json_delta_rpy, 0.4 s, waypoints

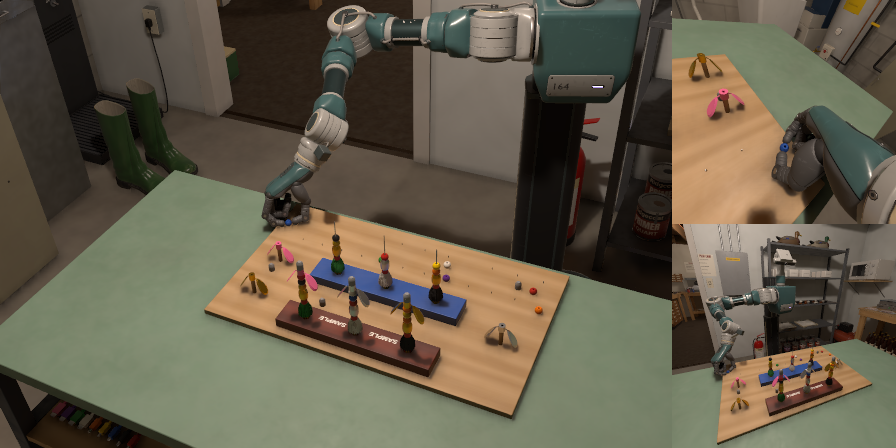R 371 -589 8, 35 9 -93, 25 -97 0, 6, tips 18 31 107, 18 60 108, 6 43 74, -10 40 66, -21 39 59. Base. Camera 1659 -247 1054, -77 -14 -62, -13 99 -6

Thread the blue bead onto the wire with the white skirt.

{"arm": {"position": {"x": 0.3, "y": 0.4, "z": 5.5}, "rotation": {"roll": 0.0, "pitch": 0.1, "yaw": 0.0}, "grip": 0.02, "thumb": {"thumb_x": -0.2, "thumb_y": 2.3, "thumb_z": -1.7}, "index": {"index_x": -0.1, "index_y": -4.0, "index_z": -1.5}, "middle": {"middle_x": 0.0, "middle_y": 0.0, "middle_z": -1.0}, "ring": {"ring_x": 0.0, "ring_y": 0.0, "ring_z": -0.3}, "little": {"little_x": -0.3, "little_y": 0.5, "little_z": -0.6}}}
